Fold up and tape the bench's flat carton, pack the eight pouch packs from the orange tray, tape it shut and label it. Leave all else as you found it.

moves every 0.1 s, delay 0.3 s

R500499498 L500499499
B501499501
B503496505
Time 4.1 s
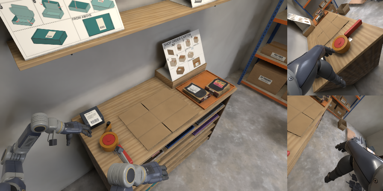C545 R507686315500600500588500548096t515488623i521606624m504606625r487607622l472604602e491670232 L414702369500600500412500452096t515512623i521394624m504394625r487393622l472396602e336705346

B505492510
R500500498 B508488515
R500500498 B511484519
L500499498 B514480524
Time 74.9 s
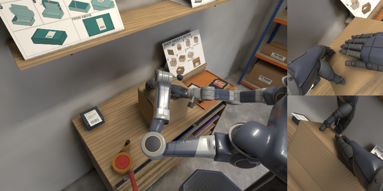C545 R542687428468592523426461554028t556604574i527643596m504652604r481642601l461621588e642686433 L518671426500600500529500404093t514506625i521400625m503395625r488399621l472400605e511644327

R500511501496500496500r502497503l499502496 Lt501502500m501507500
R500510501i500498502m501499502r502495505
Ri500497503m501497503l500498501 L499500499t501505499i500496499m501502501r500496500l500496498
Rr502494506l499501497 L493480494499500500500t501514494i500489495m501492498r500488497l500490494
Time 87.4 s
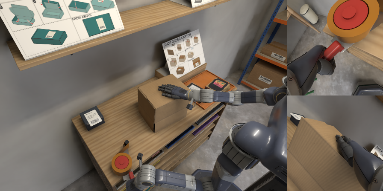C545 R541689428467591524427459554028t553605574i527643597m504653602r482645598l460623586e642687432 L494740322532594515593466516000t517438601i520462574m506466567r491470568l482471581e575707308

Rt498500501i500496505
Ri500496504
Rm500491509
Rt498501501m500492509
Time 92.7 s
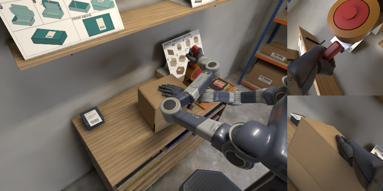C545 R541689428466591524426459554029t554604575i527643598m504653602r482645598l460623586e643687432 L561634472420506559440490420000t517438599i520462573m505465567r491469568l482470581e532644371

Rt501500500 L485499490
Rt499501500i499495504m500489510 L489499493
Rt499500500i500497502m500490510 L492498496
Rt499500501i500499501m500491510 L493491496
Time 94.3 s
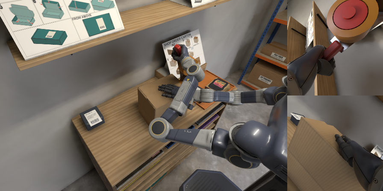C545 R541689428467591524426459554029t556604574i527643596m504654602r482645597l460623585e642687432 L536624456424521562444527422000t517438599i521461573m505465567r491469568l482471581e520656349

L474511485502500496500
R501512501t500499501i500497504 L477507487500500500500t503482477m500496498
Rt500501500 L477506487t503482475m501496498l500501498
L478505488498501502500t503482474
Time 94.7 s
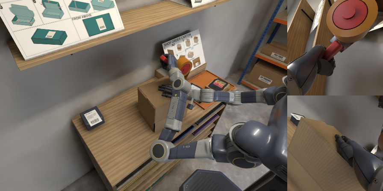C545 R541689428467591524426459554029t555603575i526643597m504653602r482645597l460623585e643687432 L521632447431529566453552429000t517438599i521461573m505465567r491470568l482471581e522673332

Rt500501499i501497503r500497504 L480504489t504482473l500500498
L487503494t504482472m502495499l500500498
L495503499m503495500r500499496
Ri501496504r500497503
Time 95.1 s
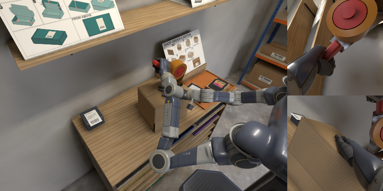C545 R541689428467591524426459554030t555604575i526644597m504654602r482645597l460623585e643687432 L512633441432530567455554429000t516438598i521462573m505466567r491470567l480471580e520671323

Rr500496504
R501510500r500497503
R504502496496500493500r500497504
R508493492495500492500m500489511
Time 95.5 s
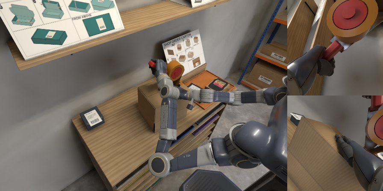C545 R541689428467591524426459554029t555604575i526644597m504654602r482645597l460623585e643687432 L509633440432530567455554429000t516438598i521462573m506466566r491470567l480471579e520670322

R507494494m500489511r500497503 Le504507503
R504499498497499496500i501498503m500491509r500496503 Le511518510
Ri500502498r500502498 Le516524514
Rr500503497 Le518524515
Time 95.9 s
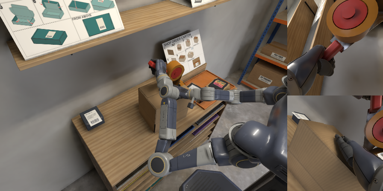C545 R543686426471593521425464555026t555604575i527640600m505650605r482642601l460623585e640685433 L509633440432531567455554429000t516438598i521462573m506466566r491470567l480471579e520671322

Ri499503497r500503497 Le520522516
Rm499492507 Le521521517
Le521520517
Rm499493506 Le522518517
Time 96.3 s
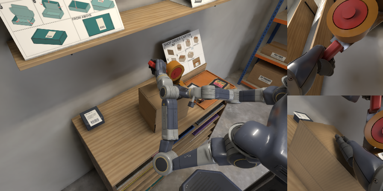C545 R543686426472594520424466555028t555604575i527643598m505651605r482644598l460623585e639684433 L509633440432531567455554429000t516438598i521462573m506466566r491470567l480471579e528681329

Rm499495505 Le522516517
R502503499m499495504 Le522514517
R513497491497498496500m499496504 Le516510511
R529490480495496492500 L501504501
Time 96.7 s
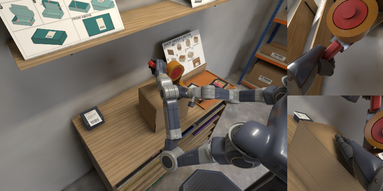C545 R543686426472594520424466555028t555604575i527644597m505650605r482645597l460623585e639684433 L509633440432531567455554429000t516438598i521462573m506466566r491470567l480471579e534686335

R541485473494494490500m500495505 L500504499
R547484472493492489500m500497503e499495505 L498504498
R545492480493493489500m500500501e505498506 L497504498499499504500
R539503492495495491500m500505496 L496504499
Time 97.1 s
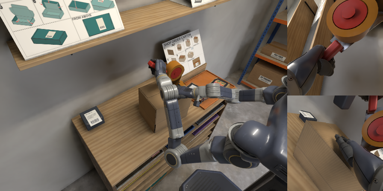C545 R554682418480597513418476553027t555604575i527644597m504648607r482645597l460623585e639684434 L509634440432531567455554429000t516438598i521462573m506466566r491470567l480471579e540690340

R526509499496497493500m501504495 L497504499499500504500
R513511501m500502498 L496504498
R505509501i500497503m499498502r500499501 L489505494499500503500
R503508501i500497503r499498501 L479506488499500502500
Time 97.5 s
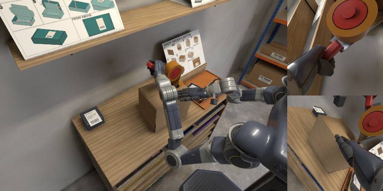C545 R570681413490599505413489548030t555604575i527644597m505655601r482645597l460623585e642684435 L507634439432531566456555429000t516438598i521462573m506466566r491470567l480471579e540690340

Ri499498502m497496504r499498502 L473507484500500502500
Ri499498502m497496505r499497503 L472507484500500502500
Rm496495505r499498503 L472507484500501501500
Ri499497503m496495506r499497503 L472506484499501501500
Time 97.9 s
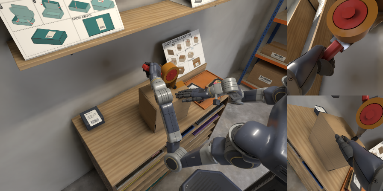C545 R571682413490599505412489546032t555604575i527645595m507658597r483647595l460623585e645686434 L500635434433532567457557430000t516438598i521462573m506466566r491470567l480471579e539691337

Ri499497504m496494506r499496504 L472506483499500502500
Ri499497504m495493506r499496505 L473505483500500502500
Ri499496504m495494506r499497504 L472505484500500501500
R502506501m495495504r499496504 L472505484500500501500
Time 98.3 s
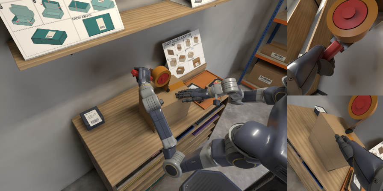C545 R571682413490599505412489546032t555604575i527645595m506657597r483647595l460623585e646687434 L488637427434533568459560431000t516438598i521462573m506466566r491470567l480471579e537690330

Ri500496505m497492507r499495505 L473505483500500501500
Ri500496504m497491509 L473505483500500501500
Ri500496505m498492509 L473504484500500501500
Ri499495505 L473504484500500501500
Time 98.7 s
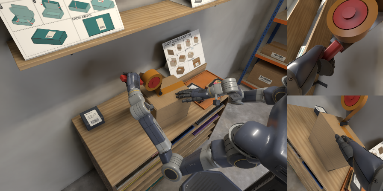C545 R571682413490599505412489546031t555604575i527645595m503657596r482646595l460623585e645686434 L474639418435534568462563433000t516438598i521462573m506466566r491470567l480471579e534689326

Rm498492509r499495506 L476504485500501501500
Ri499495505m498492510 L480505487501500500500
Ri499495506r499495506 L485504490501500500500
Ri499496505m499491510 L489501493
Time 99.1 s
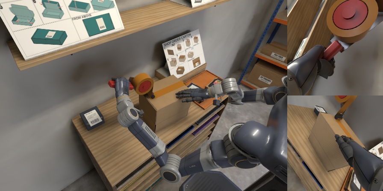C545 R571682413490599505412489546031t555604575i527644596m503656597r482646596l460623585e645686434 L463640411436534569464566434000t516438598i521462573m506466566r491470567l480471579e532687324

Rm499491510 L491500495
Ri499496505m499491510 L494501496
Rm499491511 L498499498
Rm500490511 L503500501
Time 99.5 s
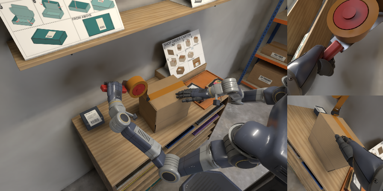C545 R571682413489599506412488546030t555604575i527643597m503655599r482645597l460623585e646686434 L456642407437535570465567435000t516438598i520462573m505466566r491470567l480471579e531685324

Ri500496504m500491510 L508500504e502502498
Ri500497503m500490511 L511499506e503503498
Rm500489511 L512498505e503503499
Rm500489512 L512497506m500495499
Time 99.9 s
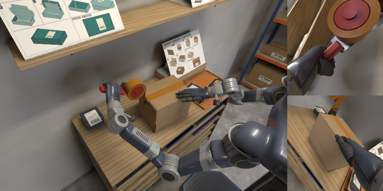C545 R571682413489599506412488546030t555604575i527643597m504655600r482645598l460623585e646687434 L455643407436533569463566435000t516438598i520462573m505466566r491469567l480471579e530685324

Rm500489512r500496504 L510499506t505482472m500495500r500499496l500501498
Rm501489512 L507502504m501494501l499501497
L505508503m502493502r500499495
Rm501489511 L504514502m503493502
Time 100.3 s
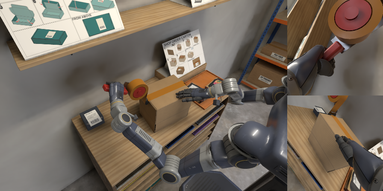C545 R571682413489599506413487547030t555604575i526643598m503655600r482644598l460623585e646687434 L458643408435532569462565434000t515438598i520463573m504466566r491469567l479470580e532686323

Rr500497503 L504516502m503492503r500499495l501500498
Ri500498502 L505516502
Rm502488512r500498503 L505517503
L505517503
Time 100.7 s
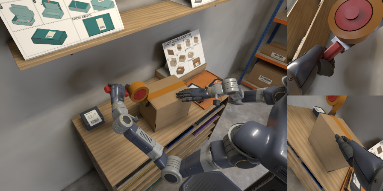C545 R571682413489599506413487547029t555604575i527643598m503655601r482644598l460623585e646687434 L459648409435532569461564434000t515439597i520463572m505466566r491469567l478470578e533688323

Rm502487512 L505512503
Rm502487513r500498502 L504506502
Ri500499501r500499500 L494496496
Rm502487513r500498502 L479486487
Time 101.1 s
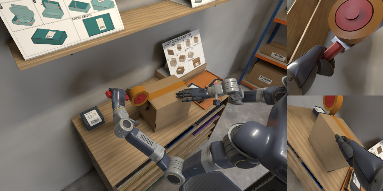C545 R571682413489599506413487547029t555604575i527643598m504654601r482644599l460623585e646687434 L459655409435532569461564434000t515438597i520463572m505466566r491469566l478469578e537691324

Rr500498502 L473472483
Rm501486514 L477462485e474474496
Rm501485514 L482453487e473470495
Ri499499501 L485449489e474467497
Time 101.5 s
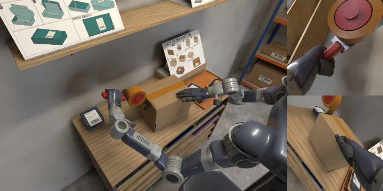C545 R571682413489599506413487547030t555604575i527643597m505655600r483645598l460623585e646687434 L452650405436533570462565435000t515438597i520463572m505466566r491469566l479469578e532687324

Rm501485515 L491462493e483475499
L497483497e493489499
Rm501485515
Rm501484515r499499501
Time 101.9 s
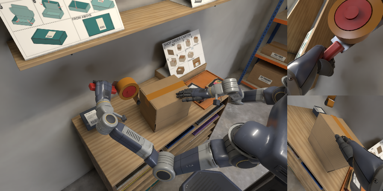C545 R571682413489599506413487547029t555604575i527643597m504654601r483644598l460623585e646687434 L445633400436533570463566435000t515438597i520463572m505465566r491469566l479469578e523677322

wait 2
Rm502484515
Rm502483515 L503499501
hold
Ri500500501
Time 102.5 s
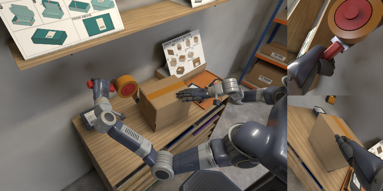C545 R571682413489599506413487547029t555604575i527643597m504654601r482644598l460623585e646687434 L444631400436533569463566435000t515438597i520463572m505465566r491469566l479469578e522674322

Rm502483516
hold
hold
Ri500500499r500500501 L502502498500500497500
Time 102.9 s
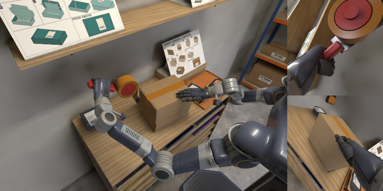C545 R571682413489599506413487547029t555604575i527643597m504654601r482644598l460623585e646687434 L445631400436533569463566435000t515438597i520463572m505465566r491469566l479469578e522674322

Rm501482517 L502509496499500497500
Ri500501499r500499500 L503518492497499496500
Ri500500501r500500499 L505527488494499495500
Ri500499501m501481517r500499500 L506536483492498494500
Ri500500499r500501499 L508543479491496493500
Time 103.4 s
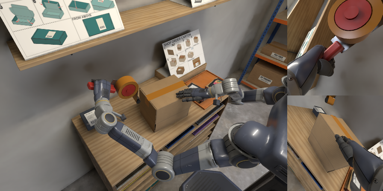C545 R571682413489599506413487547030t555604575i527643597m505654601r482645598l460623585e646687434 L445633399436534569464566434000t515438597i520463572m505465566r491469566l479469578e522675321

Ri500501499r500501498 L510550474489493491500
L513555469486490489500e525523479
Rr500501498 L515555467485488487500e526521478
Ri500502497r500501497 L516551467486486485500e525518481
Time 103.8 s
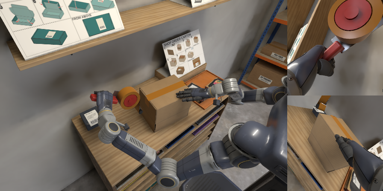C545 R571682413488599506413487547029t555604575i526642599m505653602r482644599l460623585e646687434 L447649392436545562471560426000t515438597i520463572m505466566r491469566l479469578e528683316

Rr500501497 L517546468486484484500e524515484
Rr500502496 L517541469486482483500e521512486
Ri500502498r500502495 L519538469487480482500e518510488
Rr500503494 L520537469488477480500e516508490
